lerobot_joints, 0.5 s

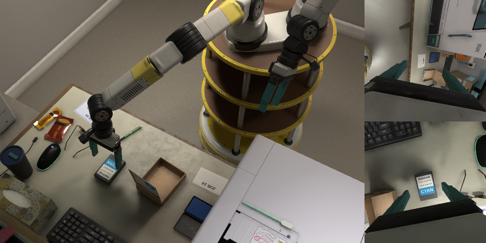R joints 42 65 -44 59 48 54 -41, 444 -785 791, 13 -12 -99, -70 -72 0, 100. L joints -15 24 29 119 -53 16 -56, 517 -208 1025, 38 -43 -82, 50 -65 57, 110. Camera 1243 -639 2062, -57 11 -81, 23 97 -3
{"right_j1.pos": 42.4, "right_j2.pos": 64.8, "right_j3.pos": -44.0, "right_j4.pos": 58.8, "right_j5.pos": 48.0, "right_j6.pos": 53.5, "right_j7.pos": -40.7, "right_grip.pos": 91, "left_j1.pos": -14.7, "left_j2.pos": 24.3, "left_j3.pos": 29.4, "left_j4.pos": 119.4, "left_j5.pos": -52.8, "left_j6.pos": 15.7, "left_j7.pos": -56.2, "left_grip.pos": 100}

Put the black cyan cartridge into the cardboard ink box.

{"right_j1.pos": 43.5, "right_j2.pos": 67.7, "right_j3.pos": -42.7, "right_j4.pos": 57.0, "right_j5.pos": 48.5, "right_j6.pos": 51.8, "right_j7.pos": -40.5, "right_grip.pos": 91, "left_j1.pos": -14.7, "left_j2.pos": 24.3, "left_j3.pos": 29.4, "left_j4.pos": 119.3, "left_j5.pos": -52.8, "left_j6.pos": 15.8, "left_j7.pos": -56.2, "left_grip.pos": 100}
